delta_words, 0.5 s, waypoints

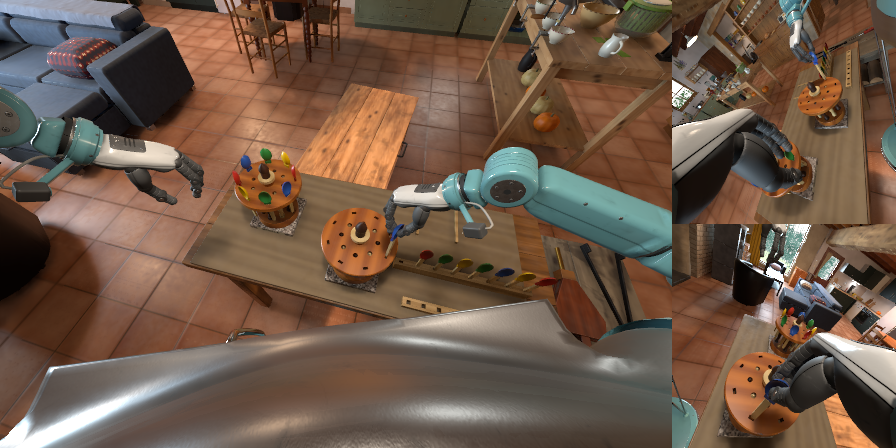R 130 441 259, -18 97 -17, -79 -3 62, 5, tips 15 33 124, 21 53 125, 4 53 125. L -296 356 286, 0 100 0, -86 0 -50, 28, tips 15 -25 125, 22 -68 126, 4 -68 125. Base. Camera 781, 0 85 52, 100 0 0

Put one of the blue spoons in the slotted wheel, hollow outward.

R right 1 down 10 near 1 ccw 1 close 5t501511497i499493497m500496498 L right 0 open 1t500501500i500501500m500500500
